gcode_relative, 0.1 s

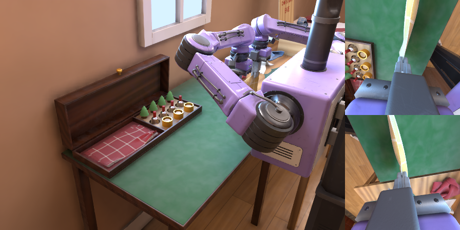R 351 -343 149, 1 0 -100, 100 0 1, 2. L 351 -163 149, 2 0 -100, -100 0 -2, 2. Base. Camera -137 888 692, 52 -69 -51, -79 -61 0

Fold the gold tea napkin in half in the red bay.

T1 G91 G1 X0.8 Y16.7 Z1.0 A0.1 B-0.8 C0.0 S3.1
T2 G91 G1 X1.6 Y16.1 Z0.1 A0.0 B-0.3 C0.0 S3.0
